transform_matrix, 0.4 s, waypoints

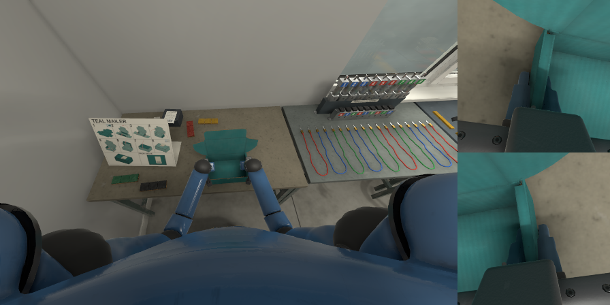R 523 -140 29, 51 1 -86, 2 -100 1, 14. L 518 94 29, 45 1 -89, 2 -100 0, 13. Base. Camera 99 -5 858, 53 -4 -85, -7 -100 0
right matrix: 0.861 0.021 0.508 0.523 0.022 -1.000 0.005 -0.140 0.508 0.007 -0.862 0.029; gripper: 0.014
left matrix: 0.892 0.023 0.451 0.518 0.022 -1.000 0.006 0.094 0.451 0.005 -0.893 0.029; gripper: 0.013
base: 0.000 0.000 0.000

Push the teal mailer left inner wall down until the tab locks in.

right matrix: 0.862 0.026 0.507 0.523 0.024 -1.000 0.011 -0.139 0.507 0.003 -0.862 0.029; gripper: 0.008
left matrix: 0.892 0.025 0.451 0.518 0.024 -1.000 0.007 0.095 0.451 0.004 -0.892 0.031; gripper: 0.000
base: 0.000 0.000 -0.001
